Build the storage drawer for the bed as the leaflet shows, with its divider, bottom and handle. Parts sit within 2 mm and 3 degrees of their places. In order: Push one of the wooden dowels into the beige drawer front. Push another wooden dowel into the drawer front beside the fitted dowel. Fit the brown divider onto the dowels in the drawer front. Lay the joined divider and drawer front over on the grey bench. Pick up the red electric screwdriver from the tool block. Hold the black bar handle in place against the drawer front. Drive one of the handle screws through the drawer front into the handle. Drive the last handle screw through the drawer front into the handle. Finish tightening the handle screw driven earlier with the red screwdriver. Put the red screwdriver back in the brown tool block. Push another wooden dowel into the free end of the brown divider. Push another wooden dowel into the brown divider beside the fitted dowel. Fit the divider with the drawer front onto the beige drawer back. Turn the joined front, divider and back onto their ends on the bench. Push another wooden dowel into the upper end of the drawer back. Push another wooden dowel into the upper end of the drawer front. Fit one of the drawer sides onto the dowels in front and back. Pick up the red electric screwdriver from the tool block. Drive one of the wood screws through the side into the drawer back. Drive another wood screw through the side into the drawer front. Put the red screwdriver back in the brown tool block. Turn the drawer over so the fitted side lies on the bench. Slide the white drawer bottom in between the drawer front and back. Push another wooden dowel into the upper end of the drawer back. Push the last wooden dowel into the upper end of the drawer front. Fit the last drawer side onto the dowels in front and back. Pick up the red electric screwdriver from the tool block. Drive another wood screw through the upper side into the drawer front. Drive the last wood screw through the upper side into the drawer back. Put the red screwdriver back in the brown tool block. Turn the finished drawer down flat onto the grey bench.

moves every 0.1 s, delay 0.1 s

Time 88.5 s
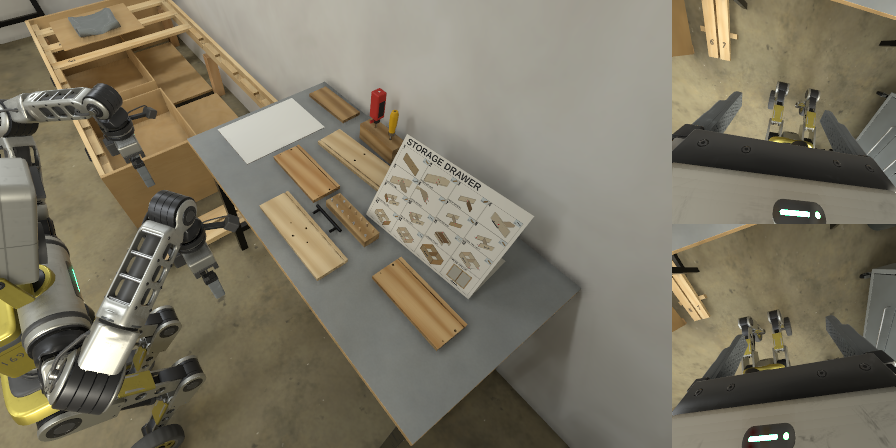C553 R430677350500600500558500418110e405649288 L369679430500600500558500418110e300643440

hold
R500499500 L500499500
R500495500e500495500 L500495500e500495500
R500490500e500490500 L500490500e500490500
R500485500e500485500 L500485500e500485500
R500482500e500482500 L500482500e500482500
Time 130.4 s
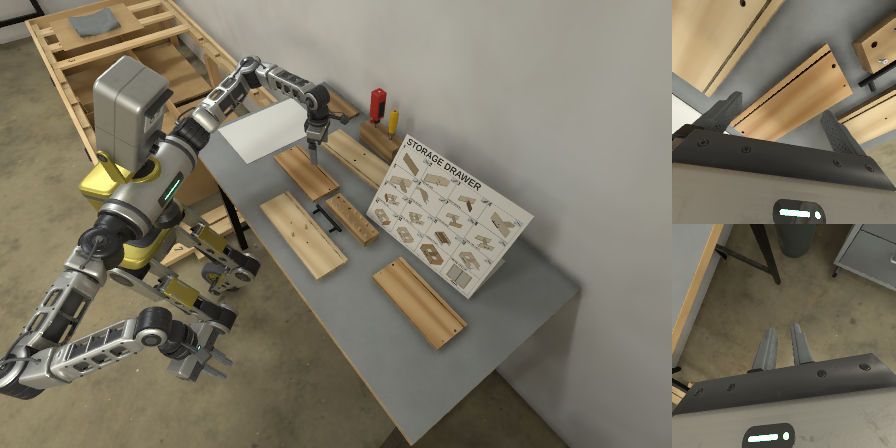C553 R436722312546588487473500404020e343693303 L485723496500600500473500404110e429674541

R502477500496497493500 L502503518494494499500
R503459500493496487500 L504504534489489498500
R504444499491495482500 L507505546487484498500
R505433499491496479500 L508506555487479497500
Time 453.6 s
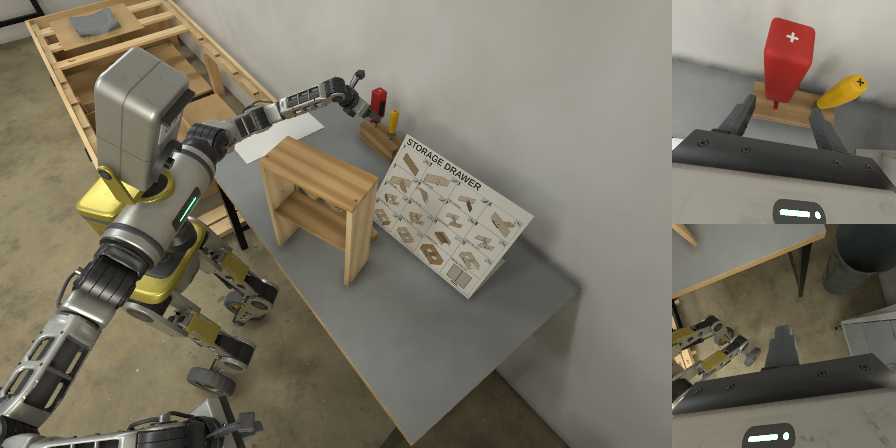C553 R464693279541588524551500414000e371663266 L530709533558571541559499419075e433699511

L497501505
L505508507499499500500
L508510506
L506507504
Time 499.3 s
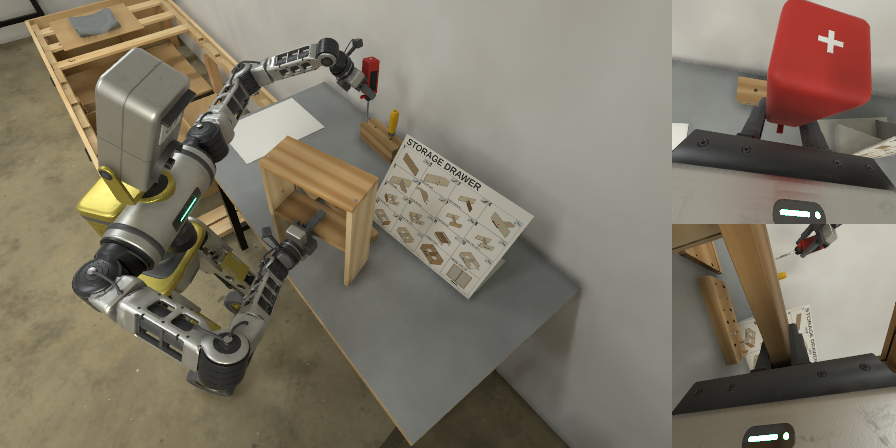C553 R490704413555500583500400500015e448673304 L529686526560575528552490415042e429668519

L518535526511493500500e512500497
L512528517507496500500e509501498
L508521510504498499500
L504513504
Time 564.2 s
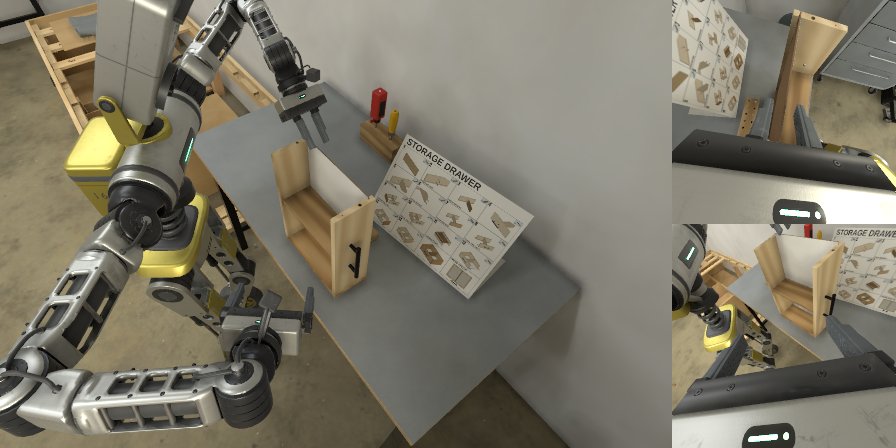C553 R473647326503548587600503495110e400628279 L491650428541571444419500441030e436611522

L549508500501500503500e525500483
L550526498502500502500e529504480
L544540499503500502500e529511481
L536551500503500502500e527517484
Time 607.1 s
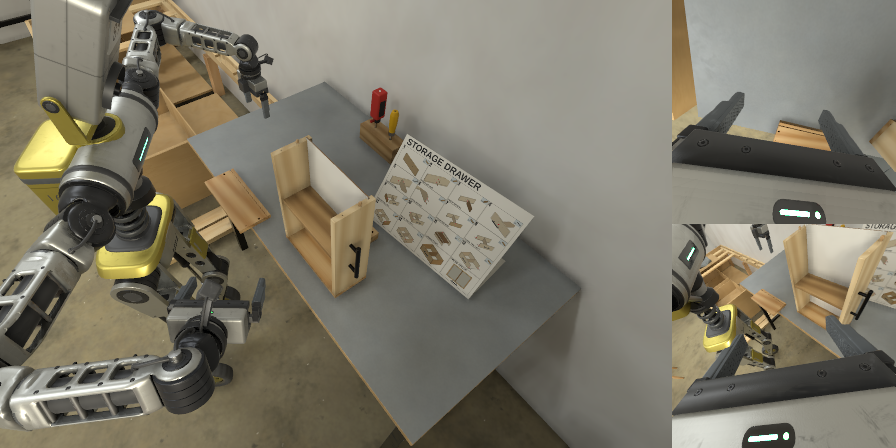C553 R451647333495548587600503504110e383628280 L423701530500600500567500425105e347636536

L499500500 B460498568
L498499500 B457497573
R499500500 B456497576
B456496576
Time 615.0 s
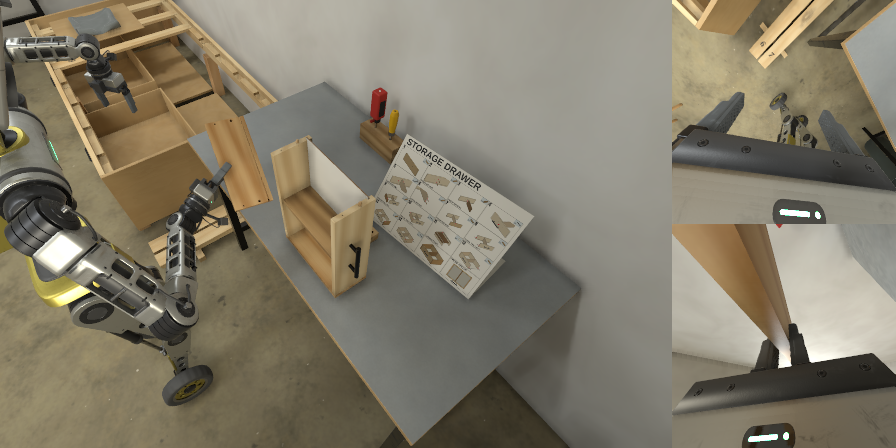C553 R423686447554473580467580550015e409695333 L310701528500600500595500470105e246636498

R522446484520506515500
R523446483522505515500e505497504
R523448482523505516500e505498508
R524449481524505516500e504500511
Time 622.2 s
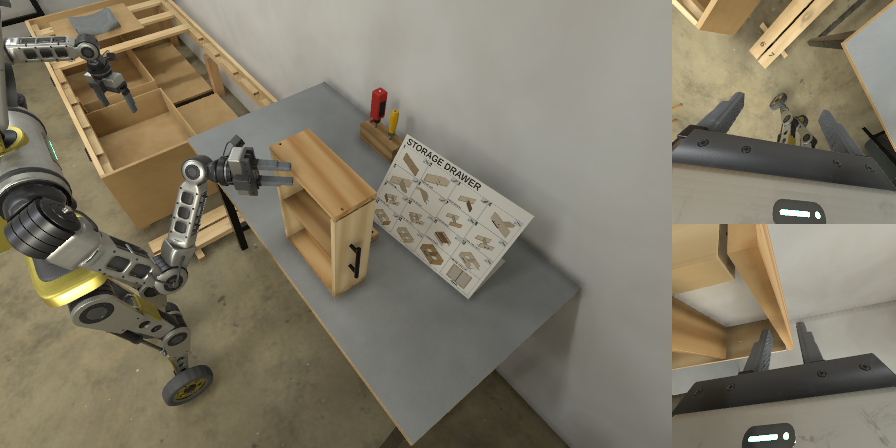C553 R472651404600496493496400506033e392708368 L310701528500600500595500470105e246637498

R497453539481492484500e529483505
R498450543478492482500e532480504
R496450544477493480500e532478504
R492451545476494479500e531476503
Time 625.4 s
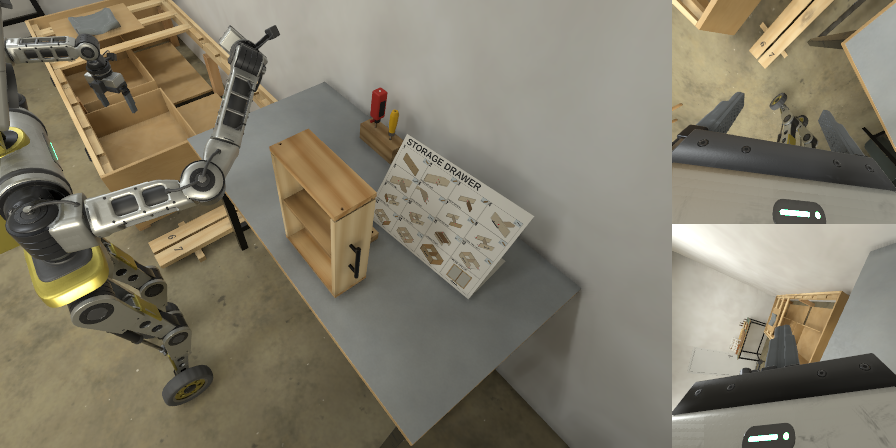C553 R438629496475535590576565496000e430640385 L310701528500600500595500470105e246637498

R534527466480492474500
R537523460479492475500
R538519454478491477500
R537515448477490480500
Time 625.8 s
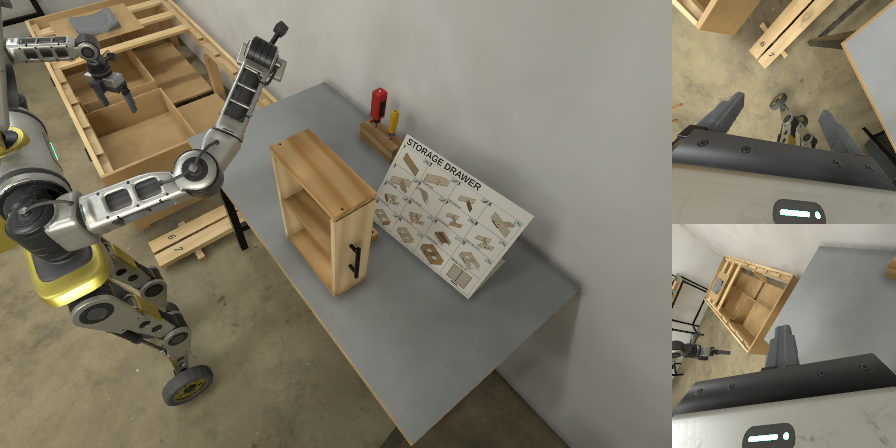C553 R453640481485567573595530492000e430632383 L310701528500600500595500470105e246637498

R535510445478491484500e499477492
R531505442479491487500
R527502440480492489500
R522502442481493492500
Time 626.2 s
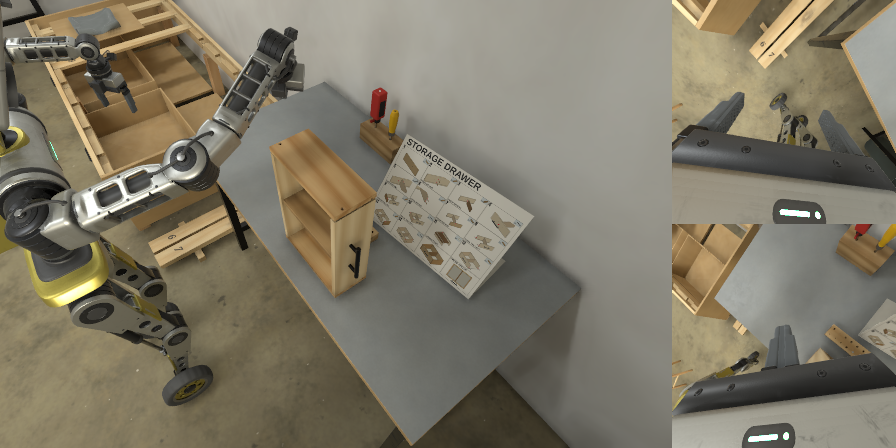C553 R468644457494588546600506500000e431624379 L310701528500600500595500470105e246636498

R518503447483493495500
R512509461488495497500
R506515477493497499500
R502519490496499500500
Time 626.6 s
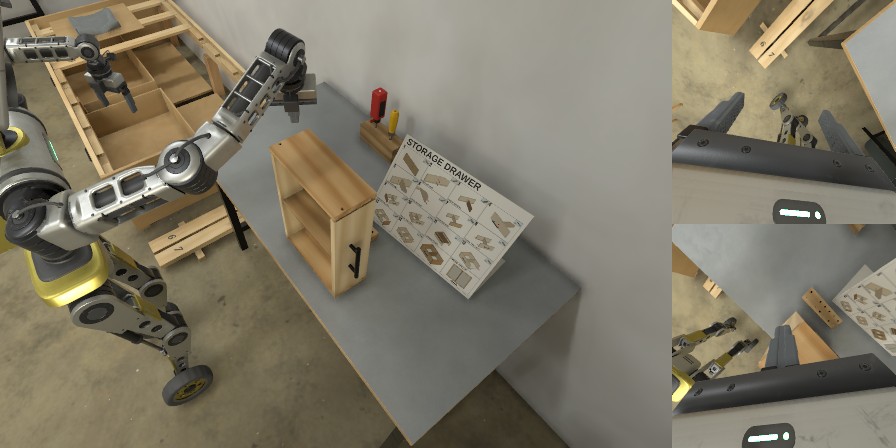C553 R474645439498596528600500508000e432622374 L310701528500600500595500470105e246637498

R501519497
R500517500
R500514500e503505493
R500516500
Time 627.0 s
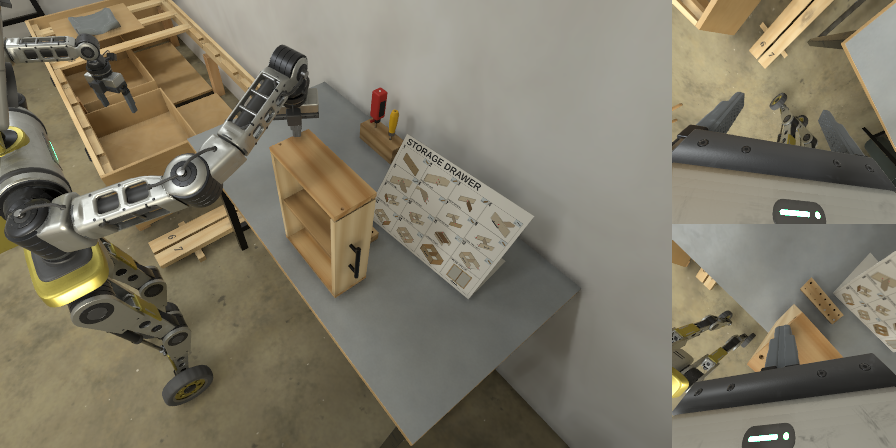C553 R475652436498597525600500509000e434626370 L310701528500600500595500470105e246636498

R500518500
R500519500
R500521500
hold
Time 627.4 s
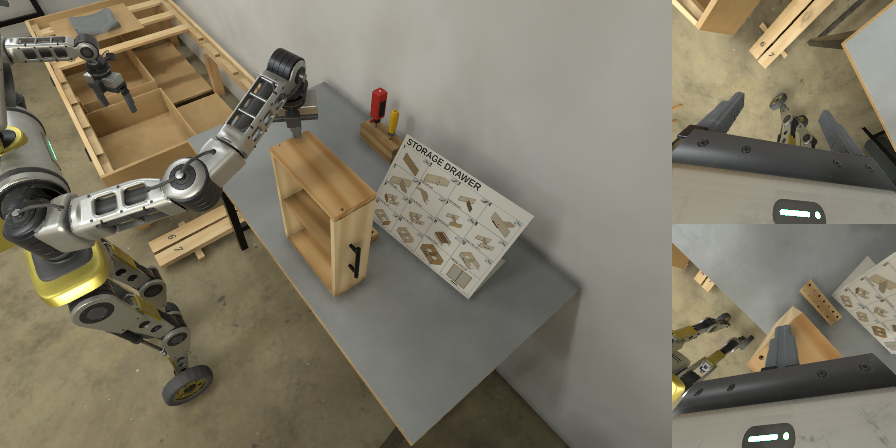C553 R475653436500596527600498509000e434627369 L310701528500600500595500470105e246636498

hold
hold
R500516500
R501510499
R502499498498502502500
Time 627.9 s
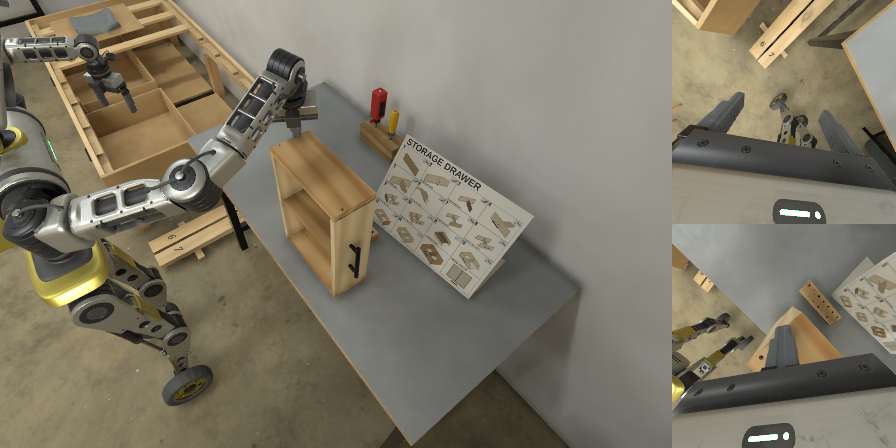C553 R475653436499597526600498509000e434627369 L310701528500600500595500470105e246636498

R505488494499504501500
R513481483501510499500
R521481471502517497500
R530488460503524496500
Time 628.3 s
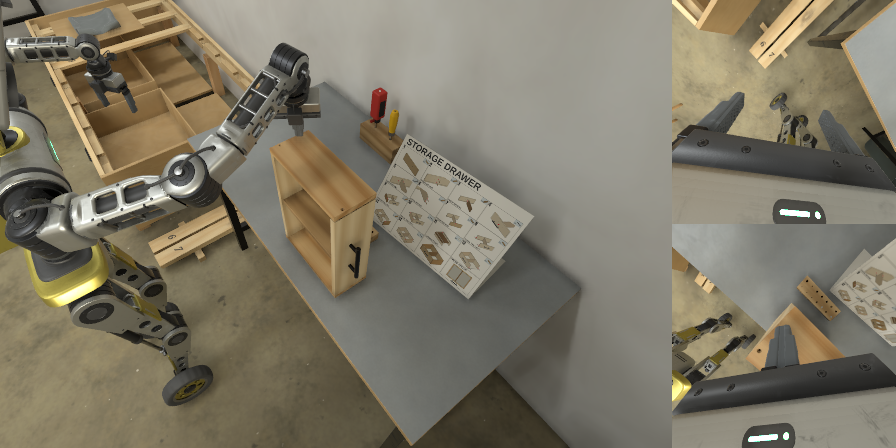C553 R479648431502597525600498498000e434624366 L310701528500600500595500470105e246636498

R535494454505528495500
R537496451506529495500e502503459
R537496450507529495500e500502462
R537495450509528495500e499504465
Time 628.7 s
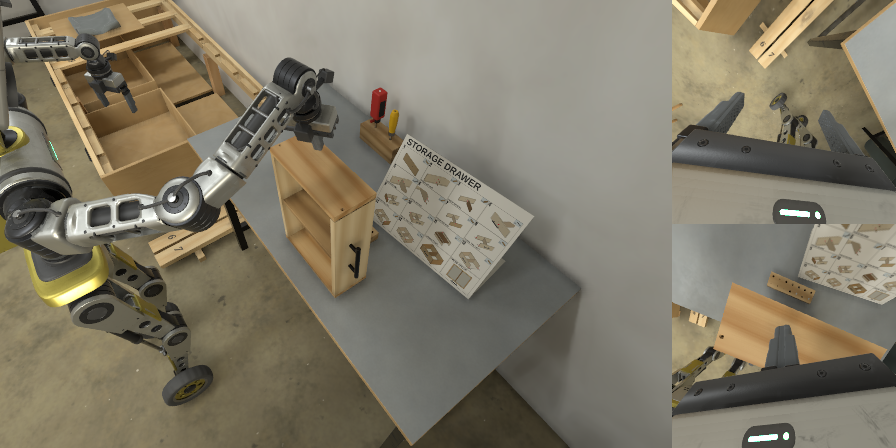C553 R493645411520594528591494458000e435625350 L310701528500600500595500470105e246636498

R537496450510528495500e498506468
R535498453510526496500e497507474
R531502459509522496500e497506478
R522509471507516497500
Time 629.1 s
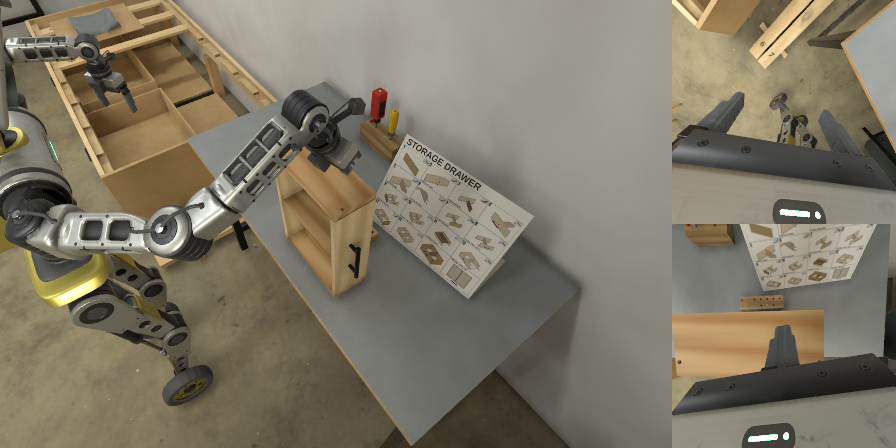C553 R509644391537588530567497426000e434628338 L310701528500600500595500470105e246636498

R512515483504510498500
R505518493502504499500
R502518499
R500516501
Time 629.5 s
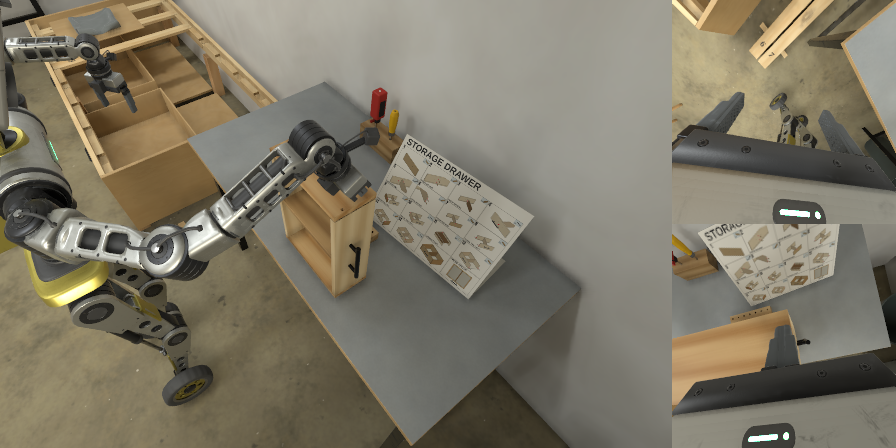C553 R514650384543585530557500418000e433632333 L310701528500600500595500470105e246636498

R499513500
R499515500
R499518500
R500519500
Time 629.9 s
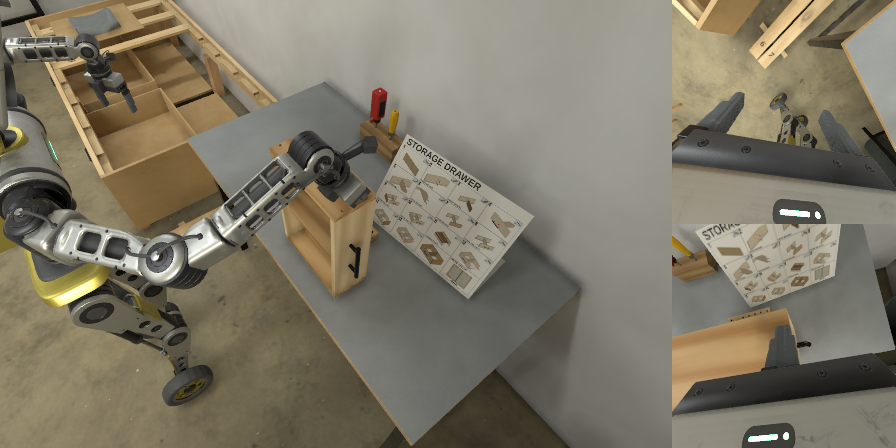C553 R514652384545584531557500418000e433633331 L310701528500600500595500470105e246636498

R500521500
hold
hold
hold
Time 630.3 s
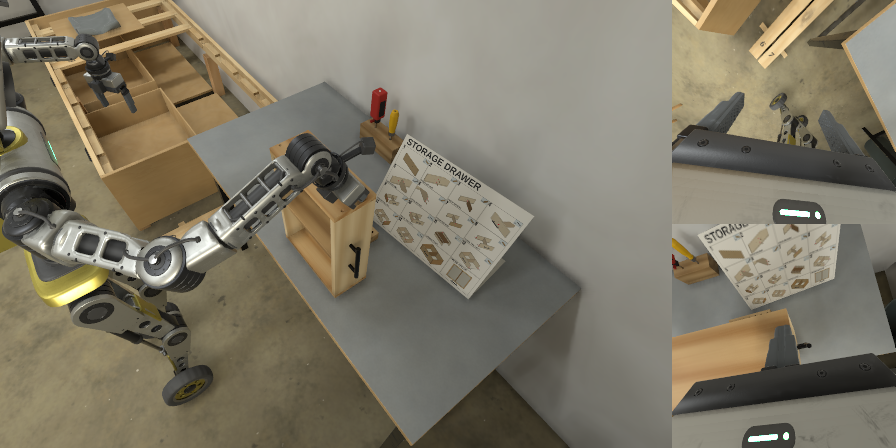C553 R514652384546583532557500418000e433634330 L310701528500600500595500470105e246636498

R500516500
R500510500
R499499500
R499488500
R500482501
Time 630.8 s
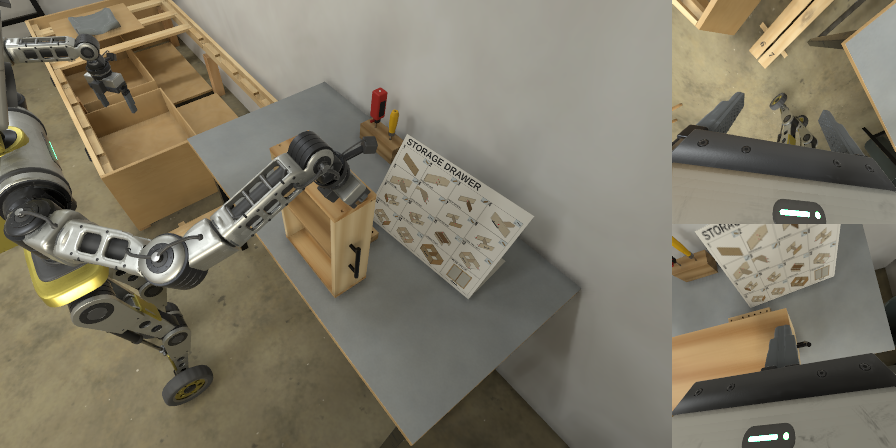C553 R514652384543585530557500418000e433632333 L310701528500600500595500470105e246637498

R499484501
R500492500
hold
R500500500
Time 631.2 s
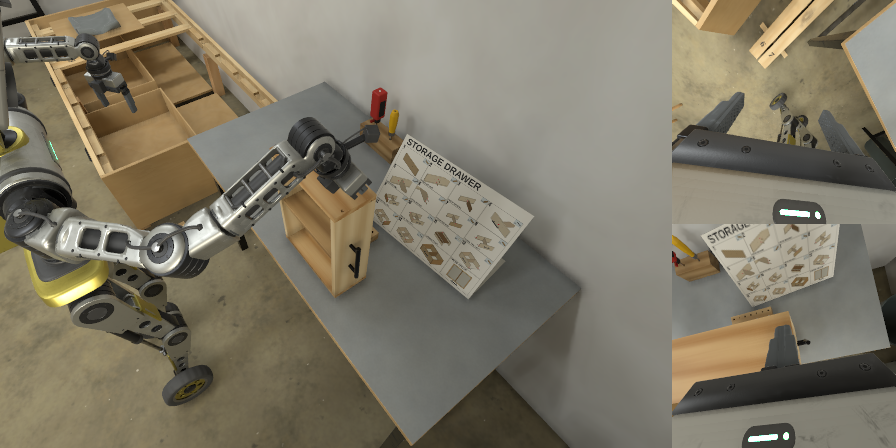C553 R514646384543585530557500418000e433630335 L310701528500600500595500470105e246636498

hold
hold
hold
B502500497
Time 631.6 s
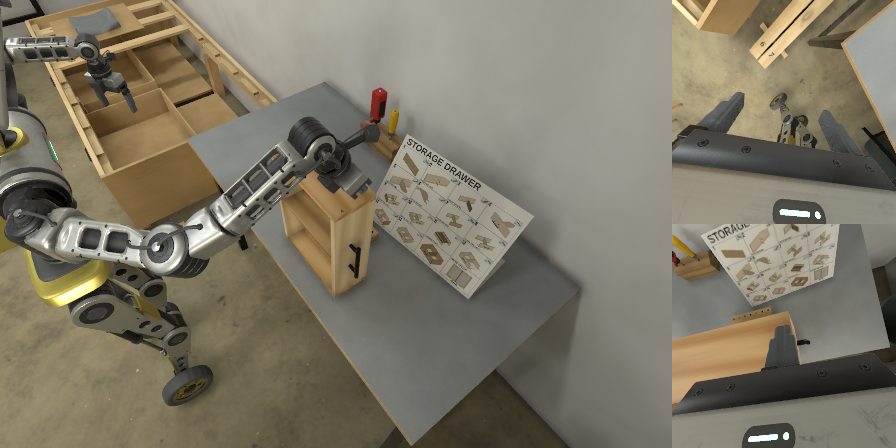C553 R513646384543585530557500418000e433630335 L310701528500600500595500470105e246636498

B507500489
B515500477
R501502499 B524499464
R502502499 L503500500 B531499453
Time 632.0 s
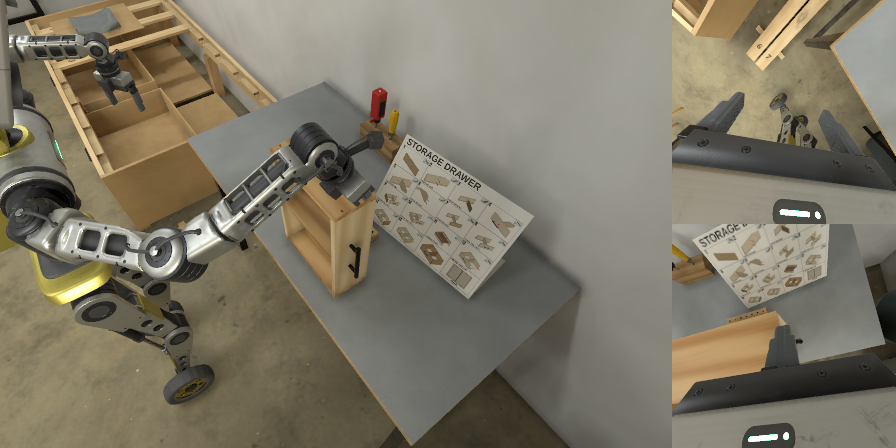C553 R517646375545585527552500415000e434630331 L323701532500600500593500464105e257636506

L503500500 B537498444
R501500499 B542498436
R500500499 B546497429
B549496424
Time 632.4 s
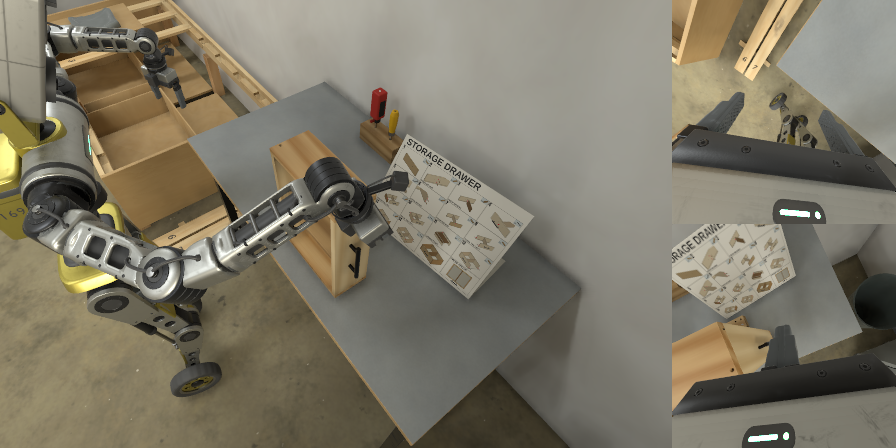C553 R526646348549585518535500406000e436630320 L365701538500600500585500448105e295637525

R500501499 B550496422
B551496421
R500500500500501500500 L500500500 B550497423
B547497427
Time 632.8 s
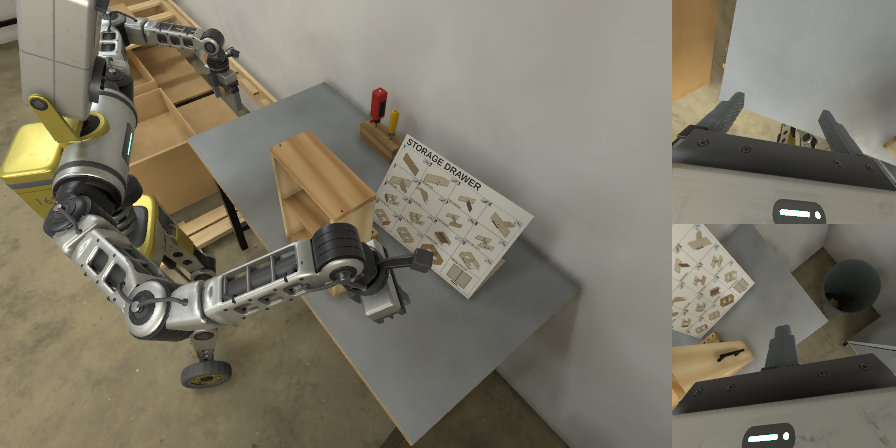C553 R529646312552585506512500401000e435630305 L416701534500600500571500429105e345637538

B543497433
B539497440
B533498449
R500500501 L499500500 B526499459
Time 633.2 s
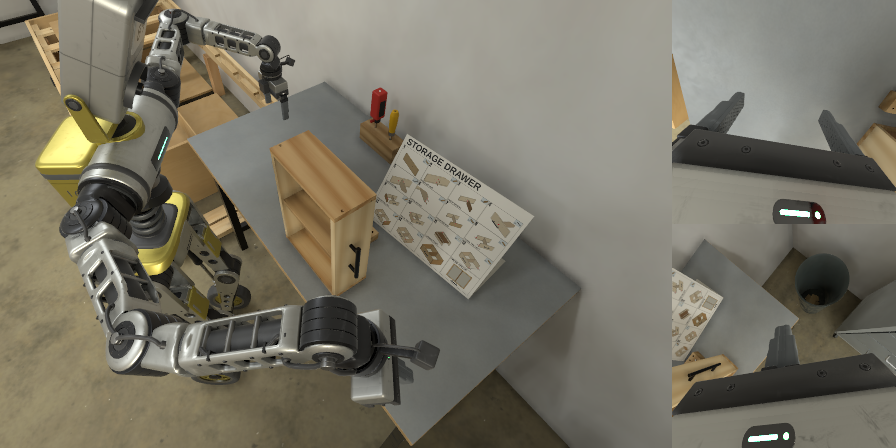C553 R526646283552585497494500400000e432630294 L455701522499600500557501418105e386637539

B518500471
R499499501500499500500 L498500501 B510500483
R500499502 L498500501
L498500501
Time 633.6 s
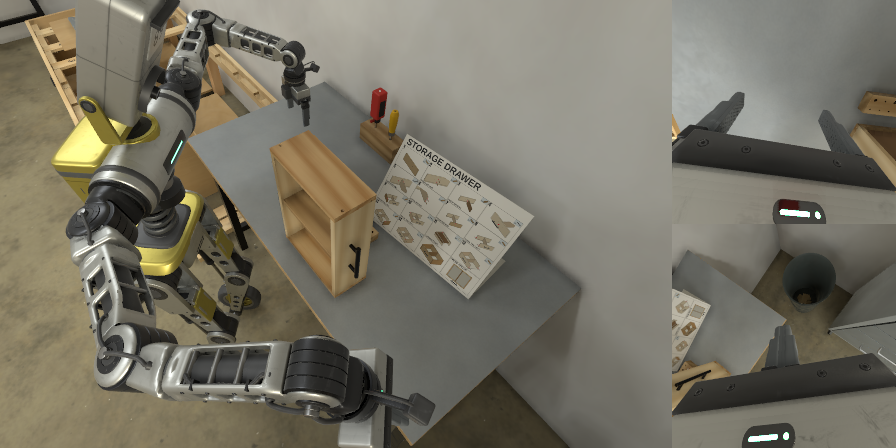C553 R523646275552585494488500401000e430630291 L467701517499600500552501414105e398637538

hold
hold
hold
hold
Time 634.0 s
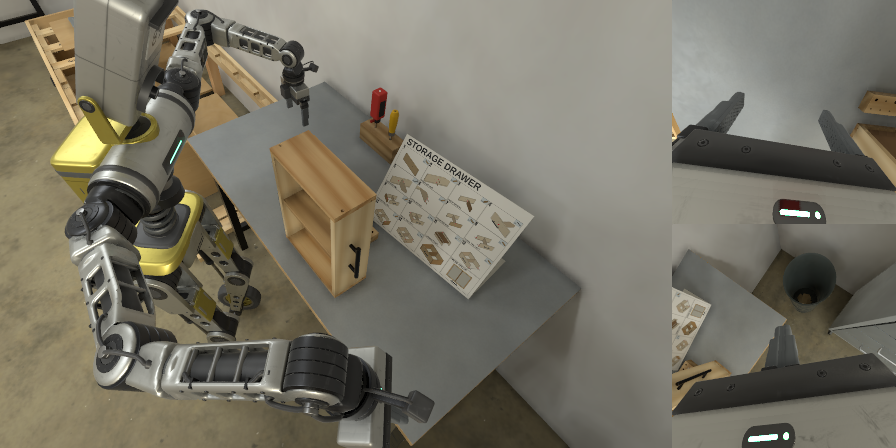C553 R523646275552585494489500401000e431630291 L466701518500600500552500414105e398636538

hold
L510501502502500497470
L522502506505499493500
L539504510508498488500
L554506514511498484500
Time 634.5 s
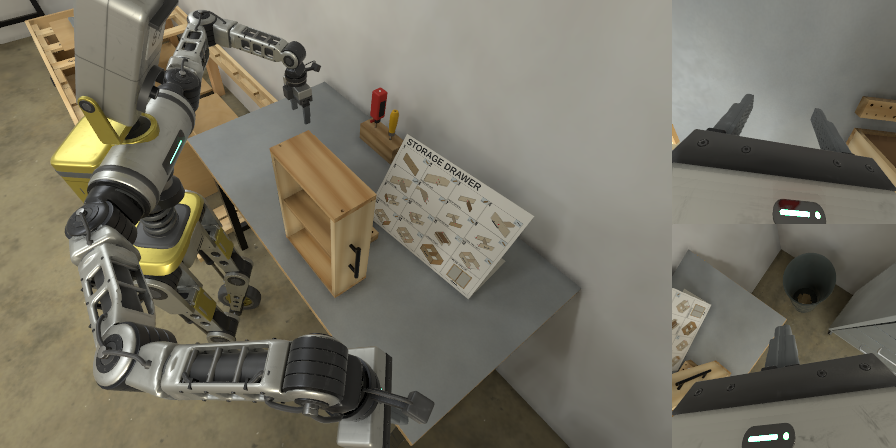C553 R523646275552585494489500401000e431630291 L473701520507600505553501415075e402638538

L563506516513498481500
L567505517515498479500
L568504517515497478500
L567505516514497478500
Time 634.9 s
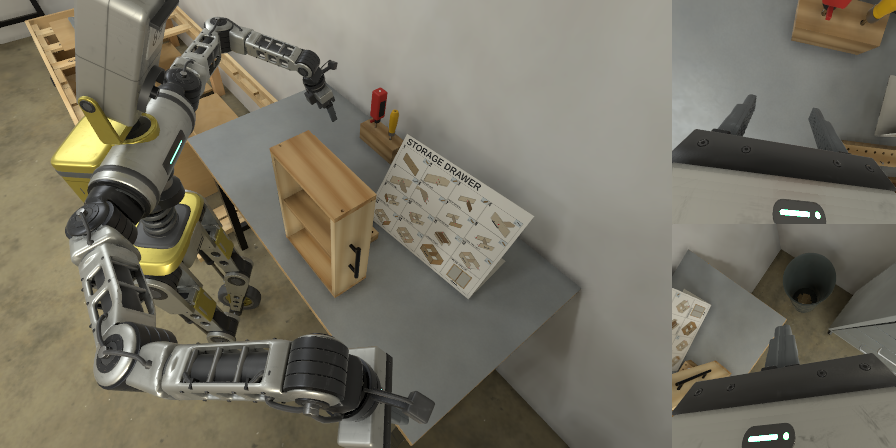C553 R523646275552585494489500401000e431630291 L499704526533591524556502417075e416644536

L562506516513498480500
L555507515511499483500
L543511514507500488500e524512489
L529514513504500493500
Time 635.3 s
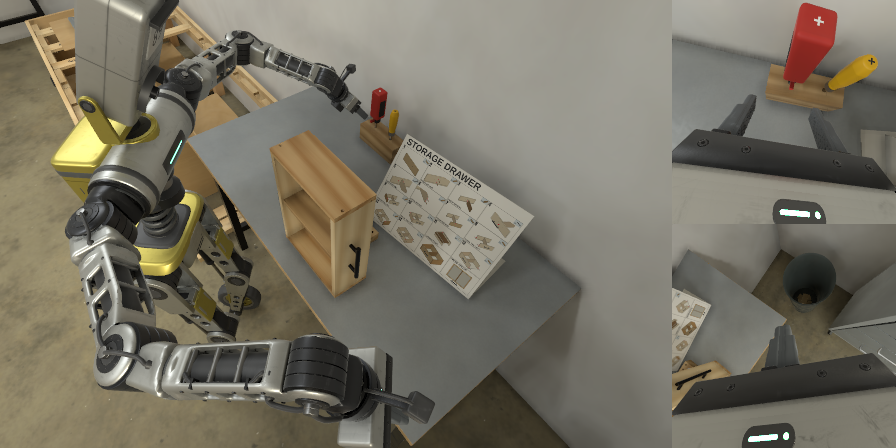C553 R523646275552585494489500401000e431630291 L524707533554574539559501419075e428651532

L517512510
L509510506501500499500
hold
L501501501
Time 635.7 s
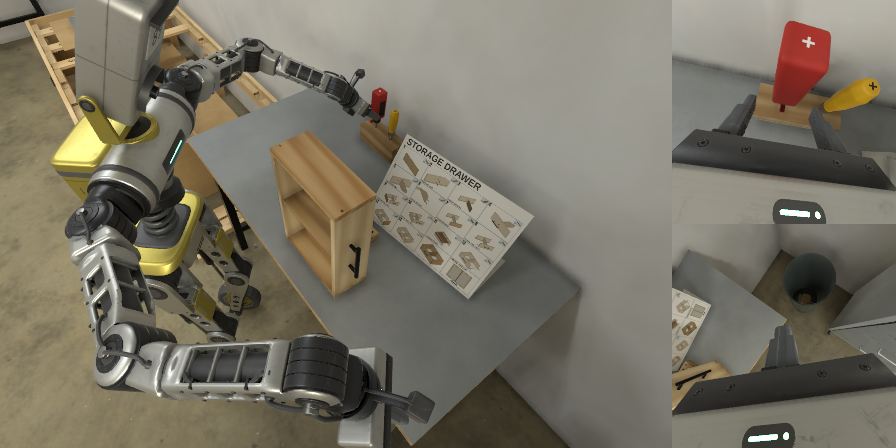C553 R523646275552585494489500401000e430630291 L531711536557571541559500419075e432654529

hold
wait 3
L499500500
hold
hold
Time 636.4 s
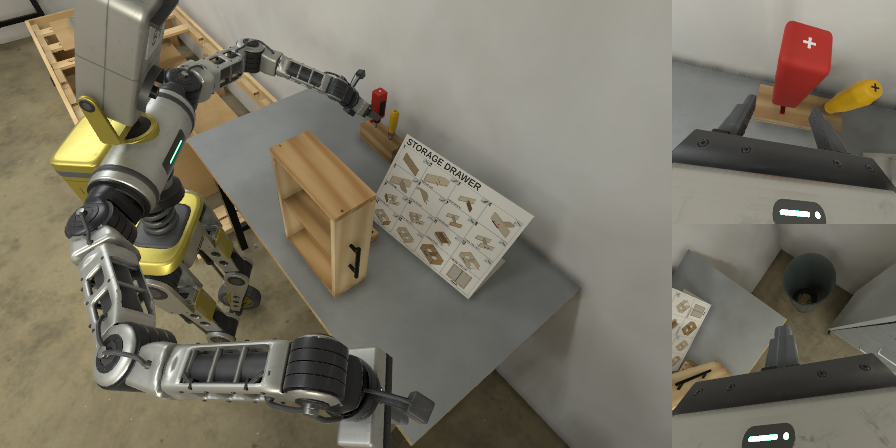C553 R523646275552585494489500401000e430630291 L531711537557571541559500419075e432653530

hold
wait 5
R498506504497500501540 L502502501
R495513509492500501540 L505506503
R490523517485499502540 L508510505
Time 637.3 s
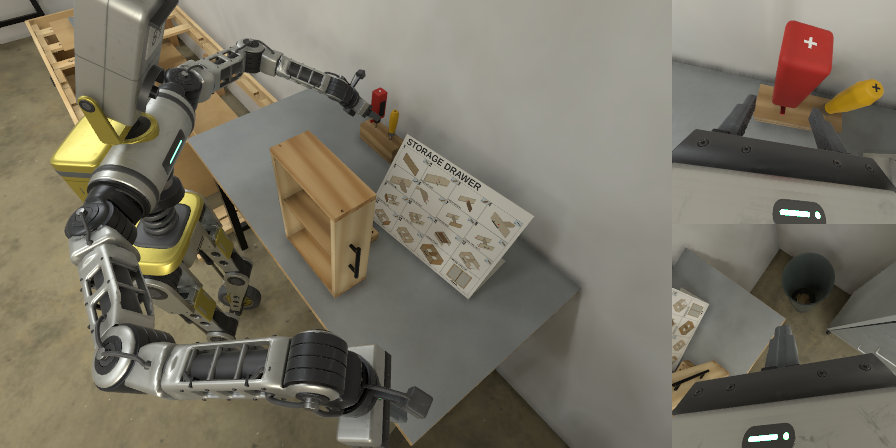C553 R522649277551585490489495401028e429632290 L532712537557571541559500419075e433654529

R486530526480498503523 L511513507
R483535532476496502500 L512515507
R482536536473493501500 L512515507500500499500
R481535539473490500500 L509511505
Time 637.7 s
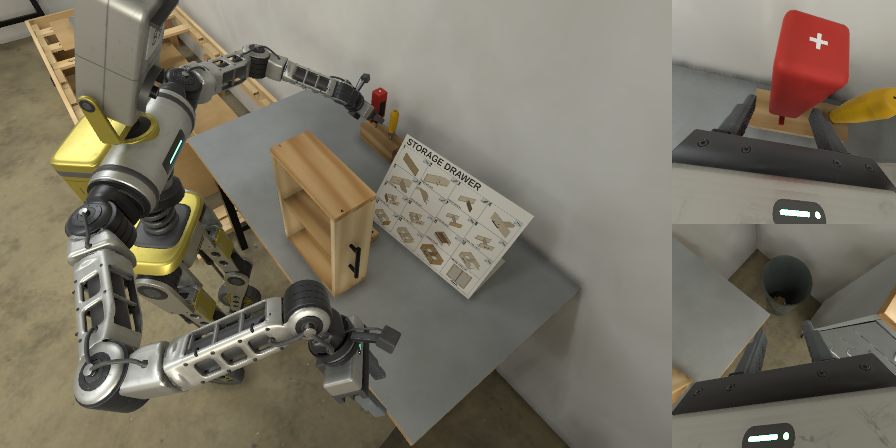C553 R515663290551578463494461408051e422637286 L537718540557571541559500419075e437658526

R482533541474487500500 L506507504500500500460
R482532542475485498500 L503503502500500500460
R482531544476482497500 L502500500500500500460
R482529546477480496500e504512502 L500494500500500500460
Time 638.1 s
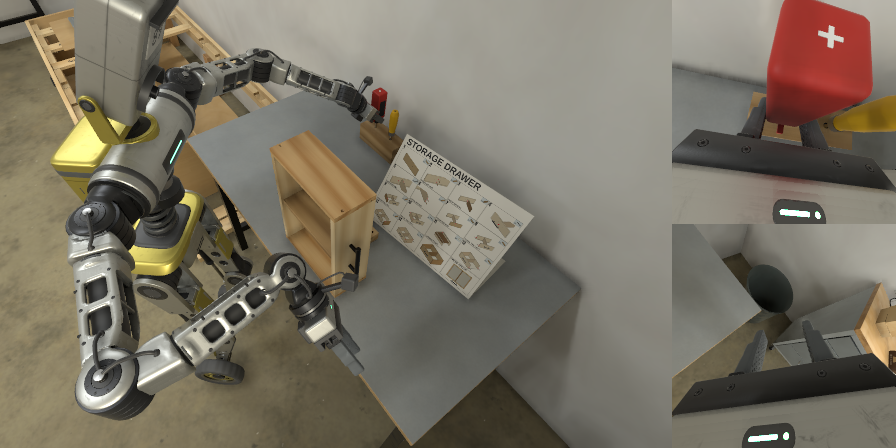C553 R507677307562560449510429430051e421643285 L538720541557571541558500419042e439659524

R483527548479477495500e505512503 L500487500
R483526549481475494500e505513503 L500475500
R482524551483473493500 L500465500
R481522553485472493500 L500461500
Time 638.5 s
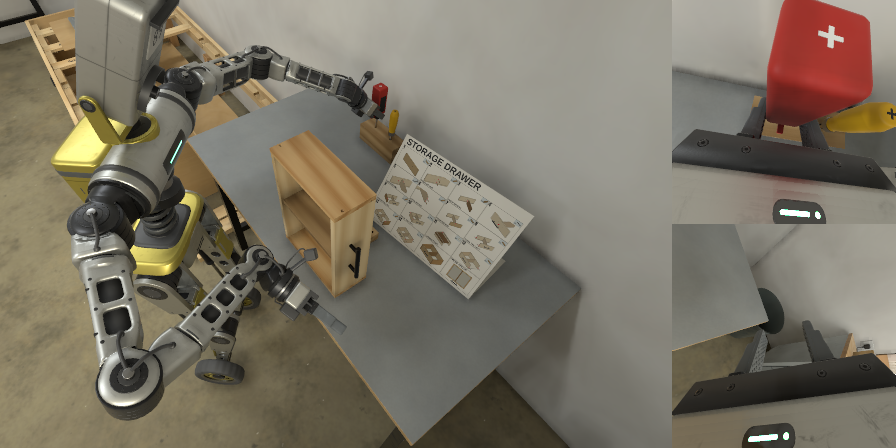C553 R500688329583540461523411460051e423649287 L538711541557571541558500419042e437655526

R481521554487471492500 L500464500
R481519555490469491500e502515505 L500473500
R479517556492469491500e502513504 L500482500
R477514558493469490500e504513505 L500491499
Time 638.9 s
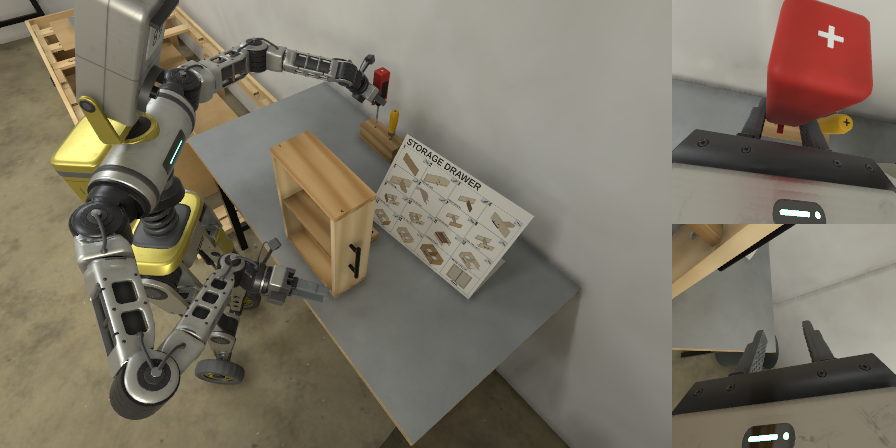C553 R491696352597525496524404485051e425656289 L538700541557571541558500419042e436652528

R476512559495469490500
R475509560497469489500 L500499500
R475507560498470488500e504519508
R478504556499473489500
